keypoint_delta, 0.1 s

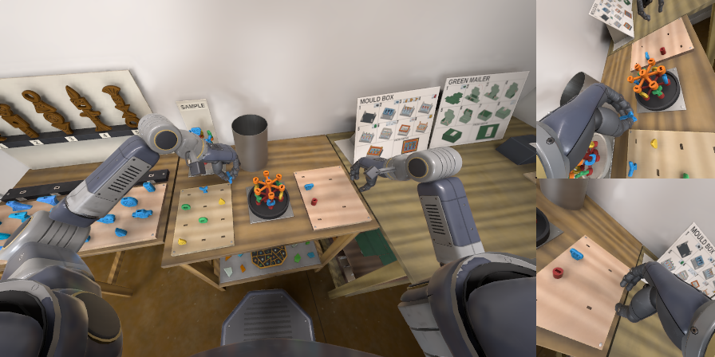R 305 481 362, 0 100 0, -18 0 98, 33, tips 15 23 124, 24 71 125, 7 71 125, -10 40 66, -21 39 60. L -124 442 359, 0 100 0, -81 0 -59, 4, tips 15 -38 124, 23 -56 126, 6 -57 125, -10 -43 56, -22 -41 51. Base. Head -3 52. Camera 594, 0 79 62, 100 0 0

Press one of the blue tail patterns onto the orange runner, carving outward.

R500500500499500504501500495t500500500i500500500m500500500r500500500l500500500 L550487496502499506499499492t501488495i498507497m500505497r500499500l500500500 B500500500
